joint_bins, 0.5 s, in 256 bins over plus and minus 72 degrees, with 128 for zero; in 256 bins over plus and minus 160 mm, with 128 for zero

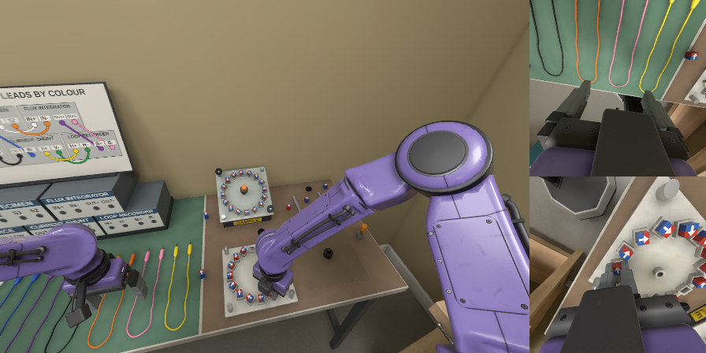R joints 128 13 36 120 -56 -45 -45, 385 -90 33, 0 0 -100, 71 70 0, 15. L joints 157 39 9 126 -42 -57 54, 409 280 122, 0 0 -100, 0 -100 0, 94. Torso joints 785. Base. Camera 134 -17 653, 77 -16 -62, -20 -98 0

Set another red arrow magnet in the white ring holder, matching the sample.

133 130 131 129 135 123 127 81 128 128 128 128 128 128 128 255 128 128 128 128
